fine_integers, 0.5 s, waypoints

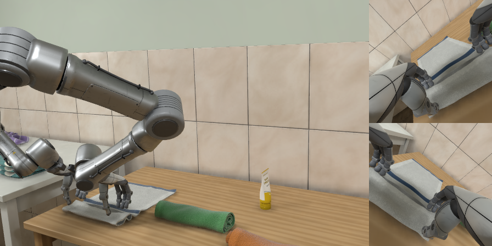R 510 -105 54, 2 0 -100, 100 -1 2, 45, tips 13 19 135, 25 81 136, 6 80 135, -11 81 132. L 514 83 54, 2 0 -100, -100 1 -2, 45, tips 14 -20 134, 25 -81 135, 7 -82 135, -12 -83 132. Base. Camera -472 -1025 592, 83 52 -19, 53 -85 -5
50981,-10516,5400,22262,22038,196,4527,1339,1925,13452,2457,8118,13572,637,8026,13540,-1135,8082,13166,51354,8304,5373,-22076,22203,-210,4494,1361,-2027,13394,2476,-8110,13524,655,-8172,13513,-1153,-8334,13165,0,0,0

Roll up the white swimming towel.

49190,-10530,4777,22151,21750,609,2786,1465,2949,13305,2457,6999,13523,636,7179,13544,-1135,7268,13163,49755,8280,4687,-21788,22078,-667,2661,1476,-2988,13402,2477,-7192,13525,655,-7157,13520,-1152,-7211,13166,2,-7,-1
